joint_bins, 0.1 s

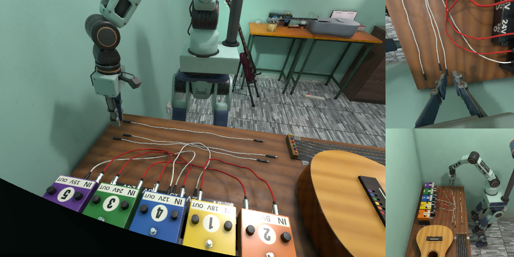R joints 3 38 -35 106 24 38 39, 449 -278 133, 1 -14 -99, 100 4 1, 20. Torso joints 397. Base. Camera 908 25 545, -72 -6 -69, -9 100 1

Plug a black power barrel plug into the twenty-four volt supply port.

135 134 133 128 134 122 127 37 128 128 128 128
